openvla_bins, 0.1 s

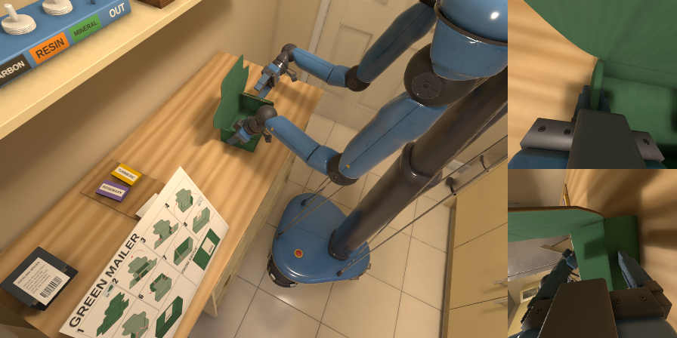R 21 -321 1174, -60 80 -9, 9 17 98, 94. L -89 -119 1123, -60 28 75, 36 -74 56, 13. Base. Camera 889, 9 -57 -82

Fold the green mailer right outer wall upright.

128 128 132 125 126 127 146 128 128 128 128 128 128 0 128 128 128
